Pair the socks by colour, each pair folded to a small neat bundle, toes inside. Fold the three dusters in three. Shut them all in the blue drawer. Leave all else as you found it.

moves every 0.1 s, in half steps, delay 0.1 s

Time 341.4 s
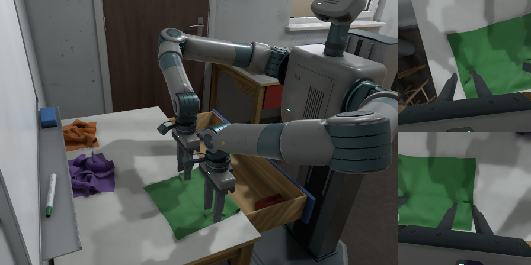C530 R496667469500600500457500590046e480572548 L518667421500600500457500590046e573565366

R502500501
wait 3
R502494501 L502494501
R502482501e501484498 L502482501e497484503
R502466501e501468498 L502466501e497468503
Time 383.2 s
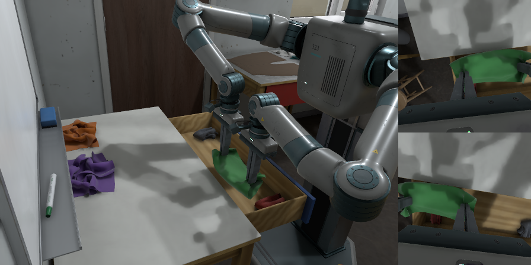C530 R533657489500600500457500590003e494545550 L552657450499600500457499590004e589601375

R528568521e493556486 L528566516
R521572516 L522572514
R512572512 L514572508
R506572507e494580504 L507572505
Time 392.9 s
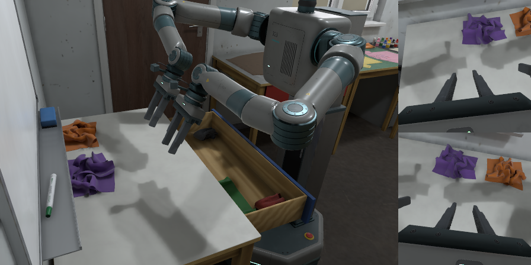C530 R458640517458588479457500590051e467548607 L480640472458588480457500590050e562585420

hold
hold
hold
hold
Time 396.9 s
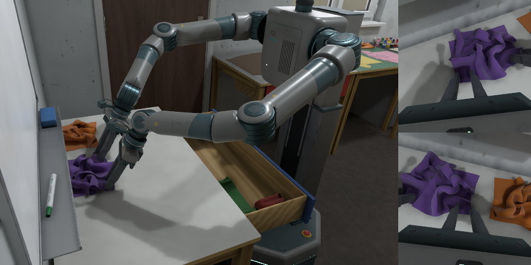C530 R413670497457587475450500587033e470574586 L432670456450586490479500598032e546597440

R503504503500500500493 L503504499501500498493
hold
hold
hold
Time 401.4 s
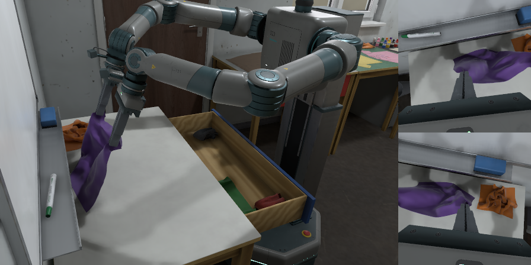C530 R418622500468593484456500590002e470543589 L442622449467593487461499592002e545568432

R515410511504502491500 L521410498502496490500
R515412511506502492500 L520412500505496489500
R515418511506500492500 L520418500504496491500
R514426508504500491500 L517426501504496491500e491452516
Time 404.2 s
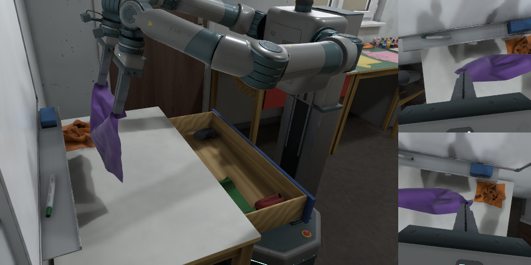C530 R422598502476597489457500590002e473532588 L447598449476596489457500590002e543553435

hold
hold
hold
hold
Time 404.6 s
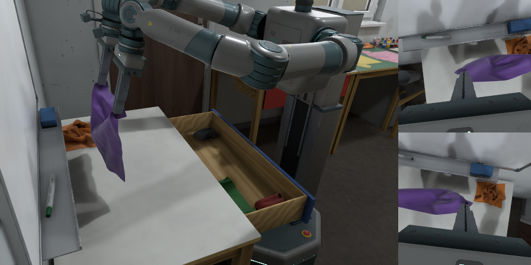C530 R422598502476597489457500590002e473532588 L447598449476596489457500590002e543553435

hold
hold
hold
hold
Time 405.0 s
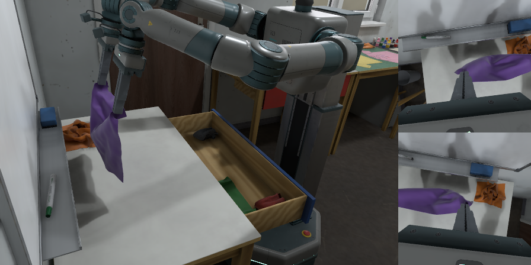C530 R422598502476597489457500590002e473532588 L447598449476596489457500590002e543553435

hold
hold
hold
hold
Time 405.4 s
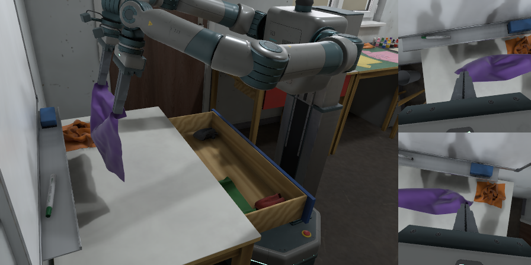C530 R422598502476597489457500590002e473532588 L447598449476596489457500590002e543553435

hold
hold
R501512512501500498500 L504512506501500498500
R503528523502500496500 L508530512502500496500
R504548537502500495500 L511550520502500495500
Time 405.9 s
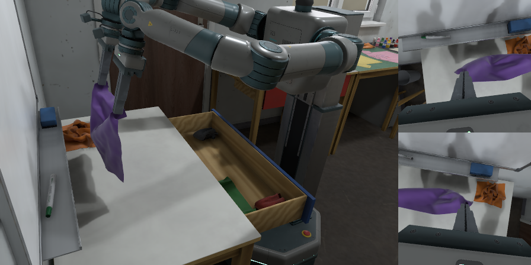C530 R422599503477597490457500590002e472533589 L447600449477597489457500590002e543554435

R504562545503500493500 L514562524503500493500
R509566550 L518566528
R513566550502500495500 L522564529502500495500
R525556546 L531554533
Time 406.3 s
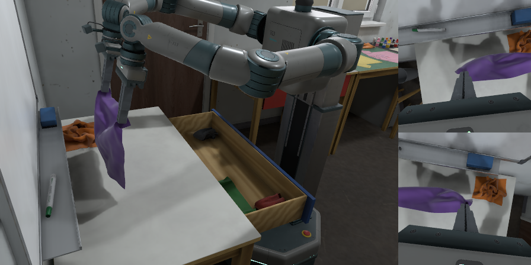C530 R422610511480598491457500590002e470538595 L449610453480598491457500590002e543561434

R537548545 L540546537
R550540546 L550538540e517528481
R558534547 L560536542e524526476
R563532545e497502551 L565534542
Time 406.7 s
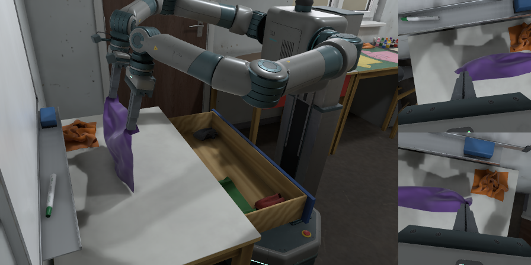C530 R429617518480598491457499590002e468540604 L456617459480598491457500591002e546565431

R566532542e498502545 L566536542
R564534537e498504539 L564536537
R562538534 L562536534
R557538530 L559538530
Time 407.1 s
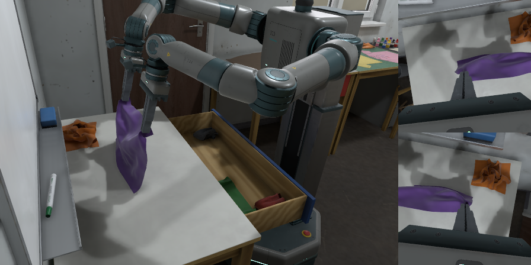C530 R438623524480598491457500590002e468539612 L466623465480598491458500591002e551569427

R555540529499500502500 L555540529500500500500
R553540528 L554540526498500504500
R553542528497500503500 L552540525
R554542526497500503500 L554542526498500505500
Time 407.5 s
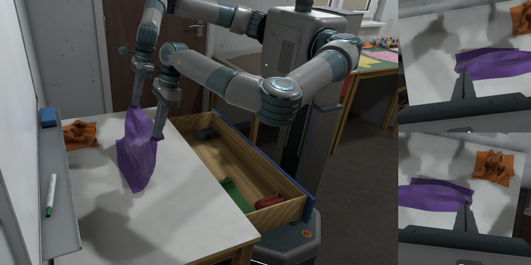C530 R447629528479597491457500590002e467542617 L474630470479597490458500591002e555574424

R552542525496500505500 L552542525498498505500
R552544525498500505500 L552546525498498505500
R551546523498500505500e498518510 L550546524498500505500
R551548523497500507500 L551550523498500505500
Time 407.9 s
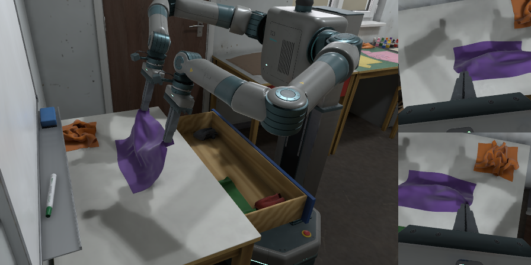C530 R454637532476596489457500590002e467545621 L482637474476596489457500590002e558580422

R551550523497500507500 L551550523497500507500e522532490
R550554524496500509500 L551554523496500509500
R550554524496500509500 L550554524496500509500
R550556524495500511500 L549556524495500511500
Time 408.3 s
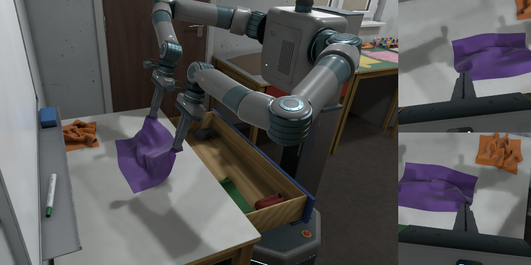C530 R462645536472595487457500590002e467549622 L490645477471595487457500590002e562585420

R549558522495500511500 L549558524495500511500
R548558521493500512500 L547560523494500513500
R546560520492500514500e498560495 L545560522494500513500
R546564520491500516500e497564492 L545562522493500516500
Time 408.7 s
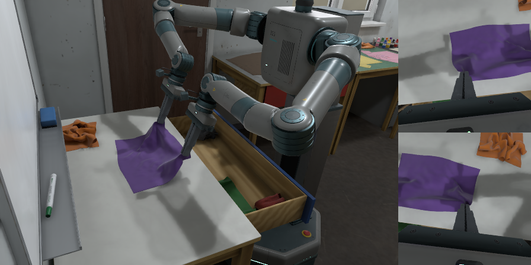C530 R469655539466592484457500590002e466557623 L497655481465592484457500590002e566593420

R546564520492500518500 L543564521492500518500
R540562518492500518500 L540562518492500518500e522554510
R535556515493500516500 L535556515493500516500
R527546512 L527546512
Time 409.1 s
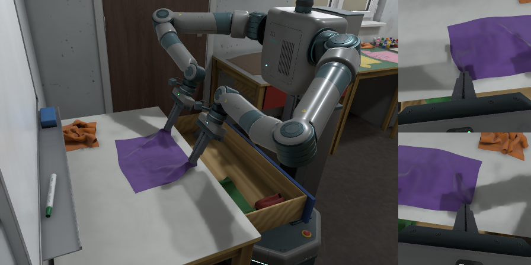C530 R476665542457588480457500590002e466568621 L503665484457588480457500590002e569602421

R520534509 L520534509
R511520505 L511520505
hold
hold
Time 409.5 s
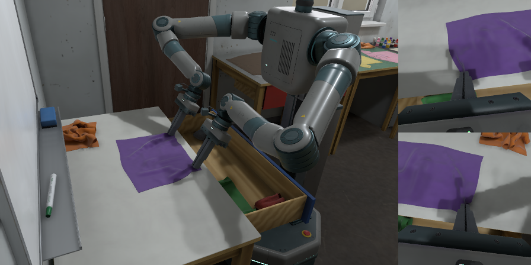C530 R478670543455587479457500590002e466574621 L505670485455587479457500590002e571606422

hold
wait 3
R500498504500500500510 L503500497500500500510
R499498506500500500515 L504500495500500500515
R498498510 L506500492
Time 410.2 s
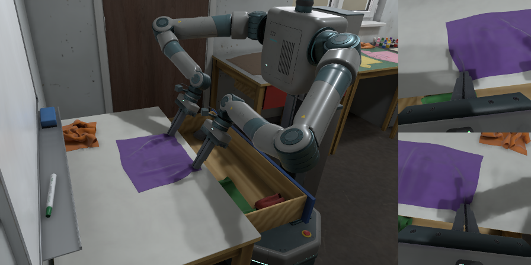C530 R478670543455587479457500590017e466574621 L506670484455587479457500590017e571606422

R497498512500500500508 L507500488500500500508
R495498515 L508500486
R495500515499500502508 L509500484500500500508
R494500515 L508500486
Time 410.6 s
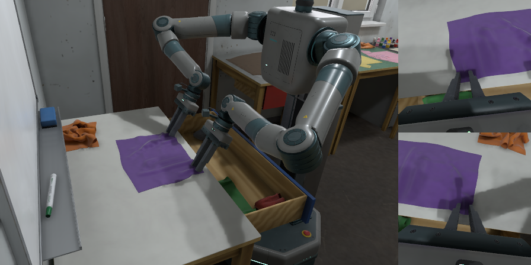C530 R477670545455587479457500590033e467574624 L507670483455587479458500591033e573605420

R494500515500500500509 L508500486500500500509
R494498513 L507500488
R498498510e501494507 L507500490
Re499492502
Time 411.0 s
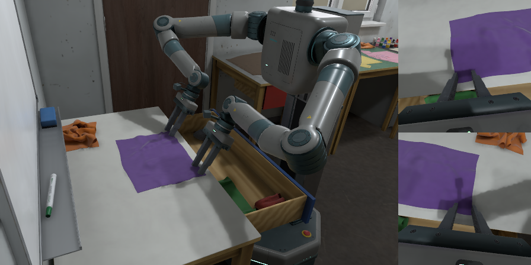C530 R476670548455587479457500590042e467574627 L508670481455587479458499591042e576605419

hold
hold
L501500498
hold
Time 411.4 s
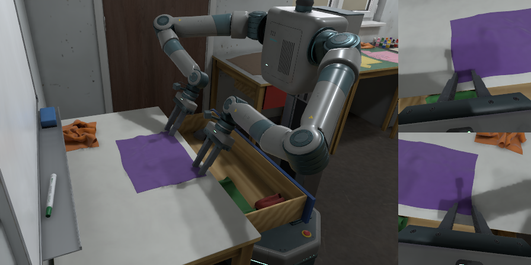C530 R476670548455587479457500590042e467573627 L508670480455587479458499591042e576605419

hold
hold
hold
R501500498
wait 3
R500472500502500496504 L501474498502500496504
R497446501502500495500 L499448497503498493500e481460494
R493438497504498491500 L496440498504496491500
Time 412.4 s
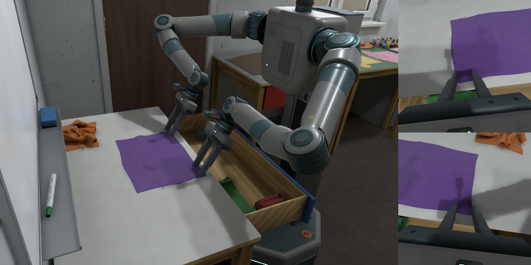C530 R475668548456587479457500590046e467570627 L508668480455587480458500591046e575602418

R489446491505494489500 L497450501505494489500
R483462484506490487500e500442500 L497464503505490489500e482480501
R476468474506484487500 L494470504505484489500e471484511
R471472466507478488500 L495474507506478487500e463488519
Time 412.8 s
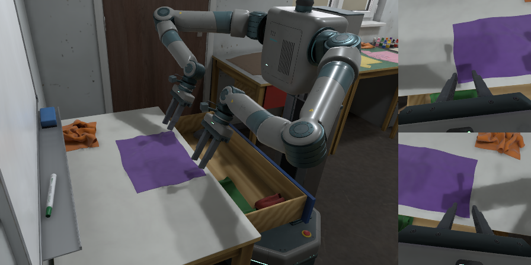C530 R473660546462590480454500589046e466561628 L507661480461590480454500589046e572598418

R468474459507474490500 L493478510507474488500e462492521
R464476453507468490500 L493478510507468488500e461496524
R462478448507466490500 L494480513507466490500e462500527
R460480443507462490500 L492484514507462490500e462502527
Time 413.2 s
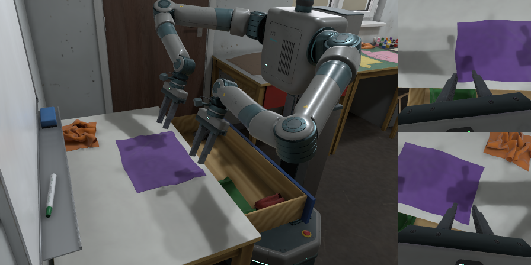C530 R468657540470593479441499581046e466553625 L506657481470593479441500581046e566597422

R459482440507460490500 L493486516509460491500e459492528
R458484438509458491500 L491488516509458491500e460480522
R458484436508456492500 L491488516510456491500e462478522
R460486437510456493500 L493490516510456493500e465476520
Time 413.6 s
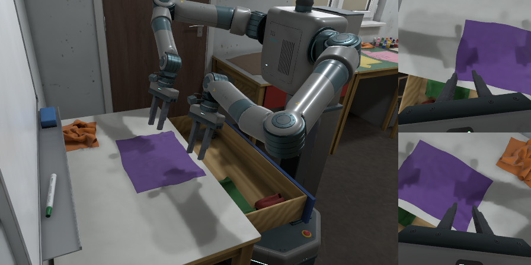C530 R461654530480596478425500566046e466548618 L504655483480595478425500566046e559595426

R466490439510456493500 L493492516510456493500e466472518
R469492441509458495500 L493494516510460493500e470476518
R475494443509460495500 L491494516509462495500e477488516
R480496445509462495500 L491496516511462496500e481488513
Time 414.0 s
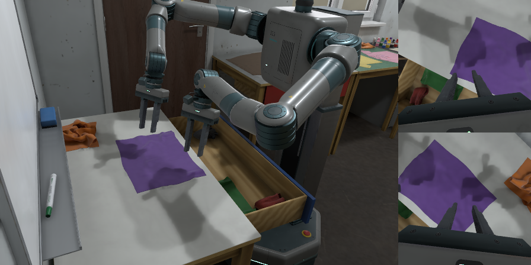C530 R455653520489597480412500547046e466548608 L503654486489597479412500547046e554591428

R485498445511462496500 L491498516511462496500e483482510
R487498446510462498500 L490498517512462497500e485486509
R488498442512460499500 L491498520512460497500e490498509
R491500441512460499500 L491500520512460497500e493512510
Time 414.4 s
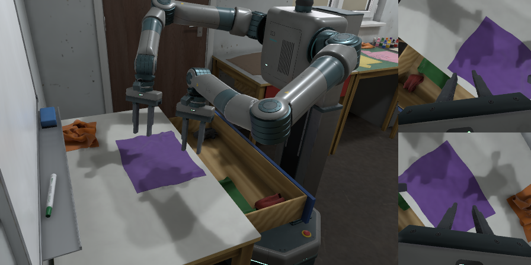C530 R452653512496599484404500527046e467551598 L501654488495598483404500527046e552589430

R493502438512458499500 L490502522512458499500e493514512
R493502436512458499500 L488502521513458499500
R495504437511458500500 L489502524513458501500
R497504437511458500500 L489502524513458501500
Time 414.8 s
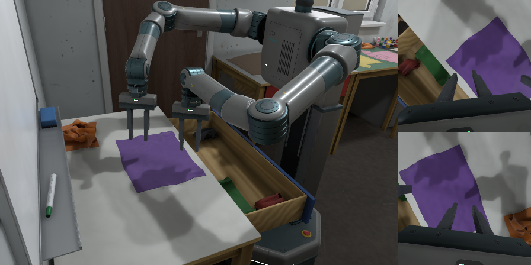C530 R450654502500600490400500504046e470555584 L499655491500599490400500504046e551591432

R499506438510460502500 L489504524511460500500
R500508441510460502500 L490506522511462500500
R501508444509462504500 L488506521508464501500
R504510447507466503500 L488506521507466503500
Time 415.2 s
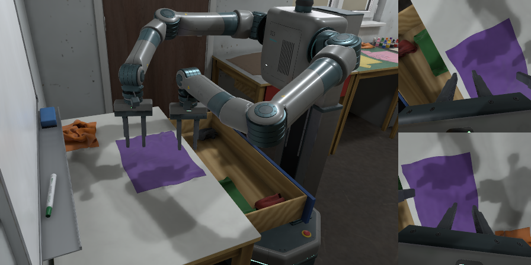C530 R450655492501600496402501482046e474560570 L497656495501600496402500482046e551595433

R505508450505468502500 L491508520505468502500
R506512457504472502500 L491508520505472502500
R508516462503476503500 L492512518504476502500
R507530468501480503500 L491528516502480501500
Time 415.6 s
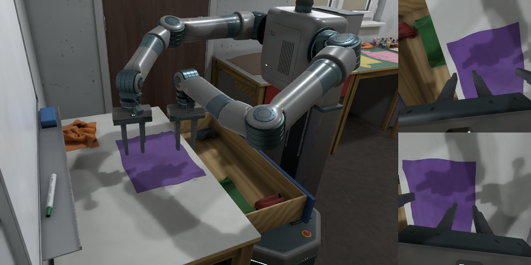C530 R450657484501600500406501465046e479565560 L495657498500600499406500465046e550597435

R509544474501484503500 L492544514500484500500
R507540484 L496540509e504536515
hold
R503508499 L501508503499498502500
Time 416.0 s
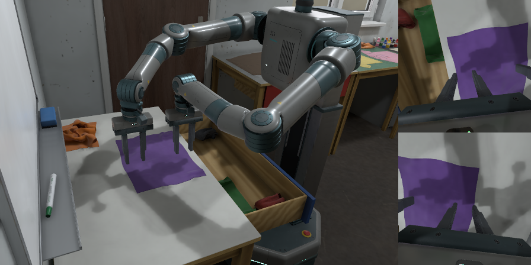C530 R451663479500600501409500458046e483570555 L494663500501600500409501458046e551602437

hold
hold
hold
hold
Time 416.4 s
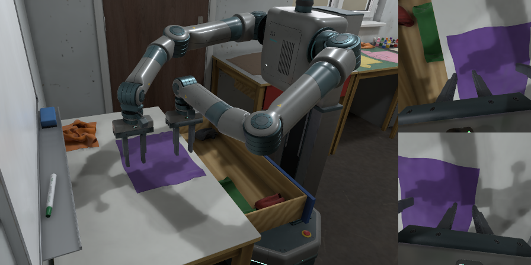C530 R452664479500600500410500457046e483570554 L494664500500600500410500457046e551603437

hold
hold
R500496504
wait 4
R502514501 L503514499
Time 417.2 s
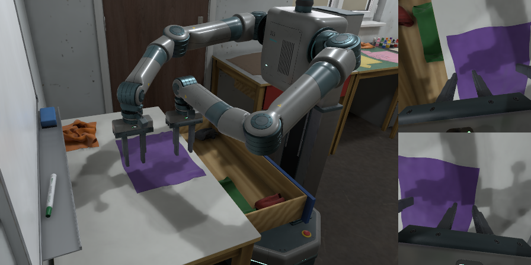C530 R451664479500600500410500457046e483570555 L494664500500600500410500457046e551603437

R503530499 L506530496
R503540499 L506540496
R503538499 L503538497
R502528501 L503530499
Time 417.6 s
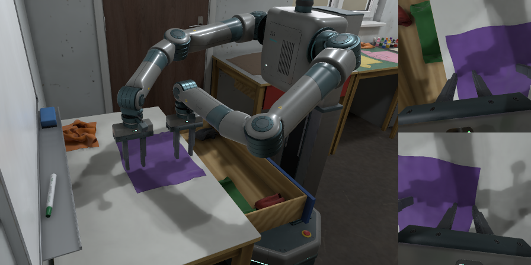C530 R451669479500600500410500457046e484574553 L494669499500600500410500457046e552606438

R503520503 L502522501
R503512503
hold
hold
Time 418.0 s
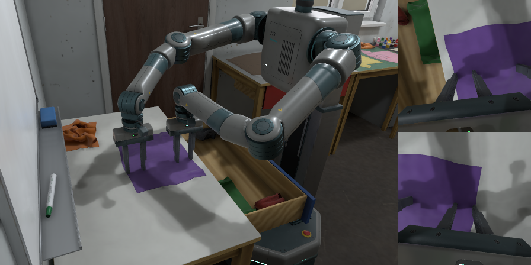C530 R451671479500600500410500457046e485576552 L494671499500600500410500457046e553607438

hold
R503502503500500500490 L501504503500500500492
R503502503500500500490
hold
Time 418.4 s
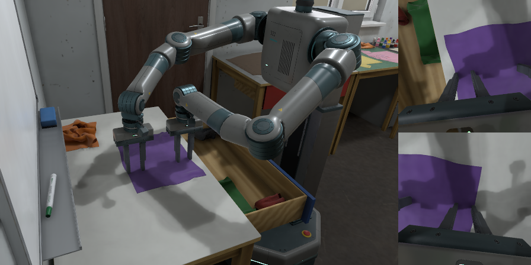C530 R451671479499600500410500457037e485576552 L494671499500600500410500457038e553607438

R503502503500500500503
R503502503500500500495 L500504500500500500493
hold
hold
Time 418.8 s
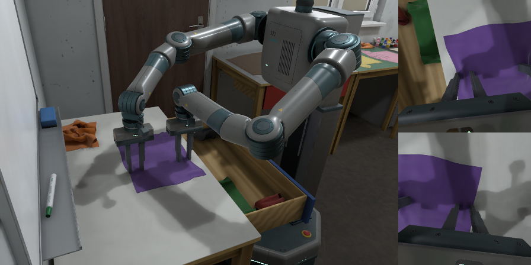C530 R452671479499600500410500457032e485576553 L494671499500600500409500458031e553607438

L500504500
R502502505500500500493 L500504500499500502493
R504502506 L498504499
R504502506500500500493 L498504499500500500494
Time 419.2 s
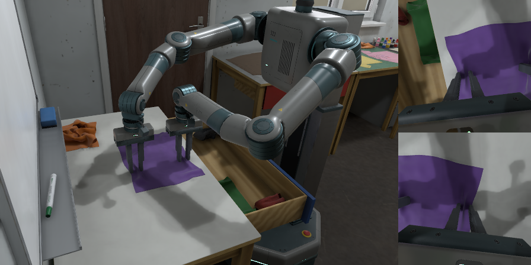C530 R452671479499600500410499457025e485576553 L494671499500600500409500458025e553607438

R505502504
R505502504501500498493 L498504499500498500492
L498504499
R505502504
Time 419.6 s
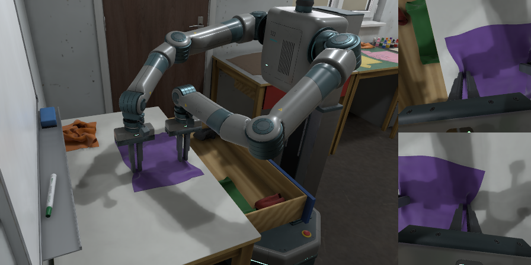C530 R452671479500600500410500457012e485576553 L493671498500600500410500457012e553607438

hold
R503502503500500500496 L502504501500500500496
L500504500
R500504504
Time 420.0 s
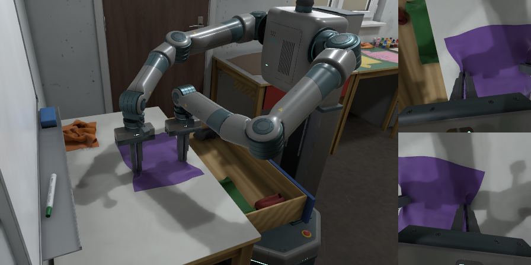C530 R453671479500600500410501457008e485576553 L493671498499600500410500457006e553607438

hold
L502504501500500500495
R502504505
hold
hold
